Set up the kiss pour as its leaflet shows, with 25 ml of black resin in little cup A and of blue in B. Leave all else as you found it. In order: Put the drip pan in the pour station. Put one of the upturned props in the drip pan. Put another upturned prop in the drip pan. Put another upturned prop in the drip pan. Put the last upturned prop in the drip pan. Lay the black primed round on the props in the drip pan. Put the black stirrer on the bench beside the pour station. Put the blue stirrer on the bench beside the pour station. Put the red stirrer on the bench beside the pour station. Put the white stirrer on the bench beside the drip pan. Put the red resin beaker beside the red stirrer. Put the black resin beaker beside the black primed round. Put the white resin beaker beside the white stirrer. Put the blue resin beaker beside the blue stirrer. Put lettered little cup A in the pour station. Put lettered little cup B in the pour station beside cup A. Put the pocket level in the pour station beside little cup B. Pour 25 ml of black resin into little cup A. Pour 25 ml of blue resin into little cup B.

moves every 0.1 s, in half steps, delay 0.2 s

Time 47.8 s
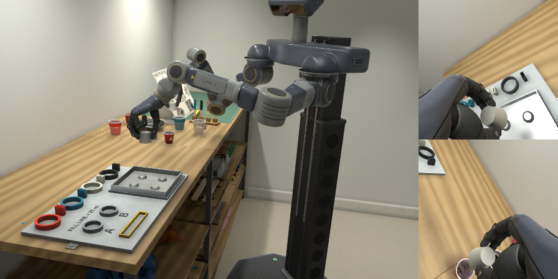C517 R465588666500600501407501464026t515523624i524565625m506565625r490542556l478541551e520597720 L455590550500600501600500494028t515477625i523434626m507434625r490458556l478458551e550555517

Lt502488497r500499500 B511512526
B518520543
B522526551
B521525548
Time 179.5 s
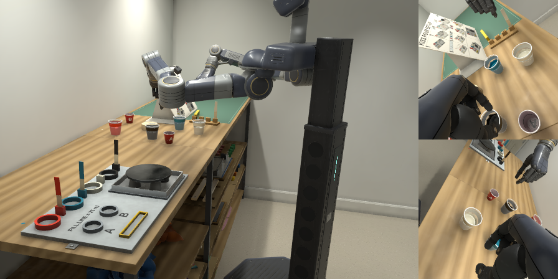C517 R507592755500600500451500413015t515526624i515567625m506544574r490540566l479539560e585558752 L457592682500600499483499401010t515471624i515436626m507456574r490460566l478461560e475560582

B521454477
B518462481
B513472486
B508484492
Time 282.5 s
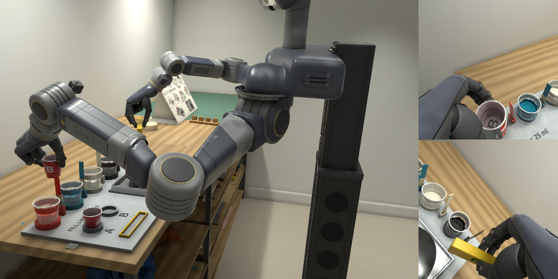C517 R445588582500600500400500493011t515530624i525555626m506557625r490543556l478542551e531546637 L410585476515588544594500467036t514480624i524429625m506429625r490457556l478458551e490568408

hold
hold
hold
hold
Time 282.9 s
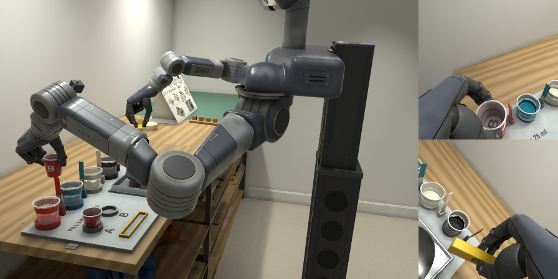C517 R445588582500600500400500493011t515530624i525555626m506557625r490543556l478542551e530546637 L410585476515588544594500467036t515480624i523429625m506430625r490457556l478458551e491569408

R519498485500502500500 L521514517500506500500
R539498466498506500500 L539532533500514500500
R555498449498510500500 L557542548498522500500
R564498441498512499500e490482494 L568546557498530500500e508530506
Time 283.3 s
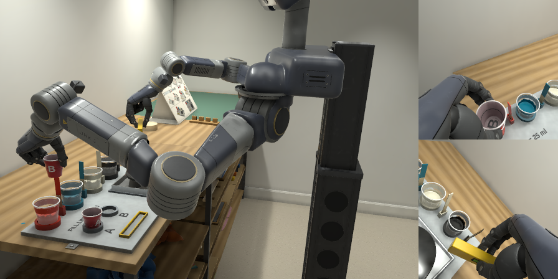C517 R448588579500600500400500494011t515530624i525555626m506557625r490543556l478542551e531545636 L413588478517588544593500464036t515480624i523429625m506430625r490457556l478458551e492572408

R566498436496514499500e481478488 L569550561500534502500
R568500436495516497500e471482484 L566552560500536500500
R568500436495516497500e464480478 L559560555498538500500
R565498436496514499500 L551568549498536500500
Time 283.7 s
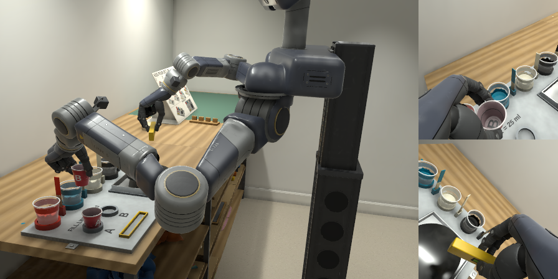C517 R461588566500600498400500504011t515530624i525555626m506557625r490543556l478542551e527541634 L427598490525589538583501444036t515480624i523429625m506430625r490457556l478458551e493579410

R555498447498510499500 L537568532500528500500
R544498460498506499500 L520560516500518500500t500490498
R525500477500504498500 L508536506500510500500
Rt503512497i497490496
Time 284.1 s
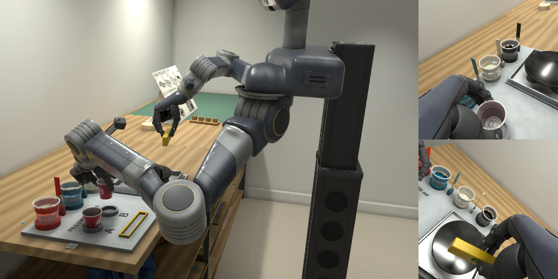C517 R473588555500600495401501513011t515530624i525555626m506557625r490543556l478542551e520538630 L436611498533589531568500427036t515480624i523429625m506430625r490457556l478458551e493585413

R502498501
hold
hold
hold
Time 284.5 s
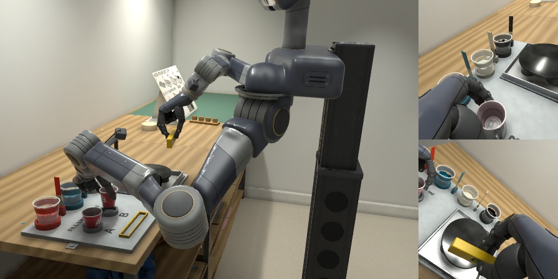C517 R476588552501600495401502515012t515529624i524555626m506557625r490543556l478542551e517537628 L437616499535589530565500424036t515480624i523429625m506430625r490457556l478458551e493588415

R501500498 L501498498
R501500496 L500498498
hold
hold
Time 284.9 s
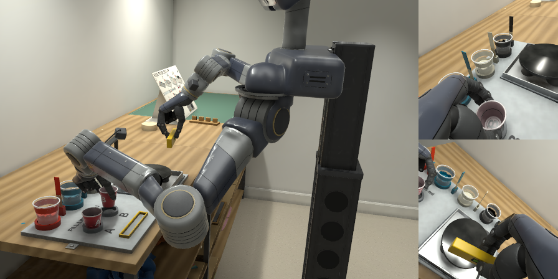C517 R476588552501600495401502515012t515529624i524555626m506557625r490543556l478542551e517537628 L437616499535589530565500424036t515480624i523429625m506430625r490457556l478458551e494588415

hold
L504510501499498502500
L507522502
L506526500499500502500e506508500
L502522500e504504501
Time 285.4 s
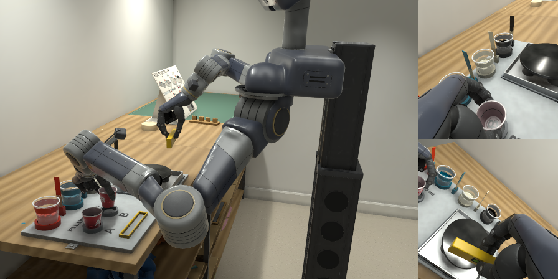C517 R476588551501600495401502515012t515529624i524555626m506557625r490543556l478542551e517537628 L437617499534589529566500424036t515480624i523429625m506430625r490457556l478458551e494588415

L502514500e502504501
L502504501
hold
hold
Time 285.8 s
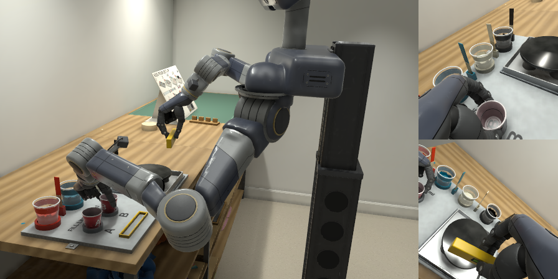C517 R476588551501600495401502515012t515529624i524555626m506557625r490543556l478542551e517537628 L437622499533590529566500424036t515480624i523429625m506430625r490457556l478458551e495590415

Lt500492499i500505499m501502500
Lt500497500i500502500m500501500
Lt500501500i500499500m500499500
Rt503513497m500497499 Lt500502500i500498500m499498500
